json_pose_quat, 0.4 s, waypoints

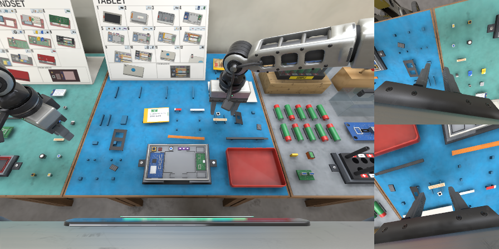R 449 -122 63, 0 0 -100, 4 100 0, 58. L 334 351 112, 0 0 -100, 41 91 0, 32. Base. Head 0 58. Camera 109 0 519, 53 0 -85, 0 -100 0
{"right": {"position": [0.449, -0.122, 0.063], "rotation": [0.002, 0.018, 1.000, -0.001], "gripper": 0.058}, "left": {"position": [0.334, 0.351, 0.112], "rotation": [0.002, 0.210, 0.978, -0.001], "gripper": 0.032}, "base": [0.000, 0.000, 0.000], "head": [0.000, 1.013]}

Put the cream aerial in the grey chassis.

{"right": {"position": [0.450, -0.122, 0.022], "rotation": [-0.002, 0.011, 1.000, 0.002]}, "left": {"position": [0.334, 0.350, 0.112], "rotation": [0.002, 0.210, 0.978, 0.000]}, "head": [0.000, 1.011]}
